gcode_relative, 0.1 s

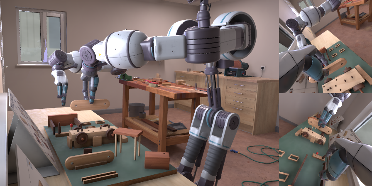R 761 -261 179, -1 2 -100, 17 98 2, 41, tips 22 16 153, 22 100 155, 9 54 93. L 679 -34 222, -1 0 -100, 1 100 0, 6, tips 22 -47 152, 33 -73 154, 8 -73 153. Base. Camera 1010 1079 437, -46 -87 -15, -89 46 3

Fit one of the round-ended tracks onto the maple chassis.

T1 G91 G1 X0.0 Y0.0 Z0.0 A0.0 B0.0 C0.0 S41.1
T2 G91 G1 X-1.8 Y-8.2 Z-21.0 A0.0 B0.0 C0.0 S0.0
